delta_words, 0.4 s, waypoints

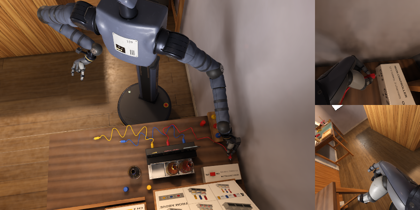R -479 1186 632, -26 57 -78, -78 35 51, 53, tips 15 0 124, 15 93 125, 6 43 74, -10 40 66, -22 39 59. L 456 1275 166, -13 70 -70, -90 -37 -21, 1, tips 16 -36 124, 16 -58 125, 7 -45 63, -10 -43 56, -22 -42 51. Base. Camera 1350, 2 94 35, 100 -2 0

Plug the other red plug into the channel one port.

R right 0 close 1t500500500i500500500r500500500l500500500 L right 5 down 33 near 8 tipaway 0 close 1t503472488i506529486m500500500r500500500l500500500
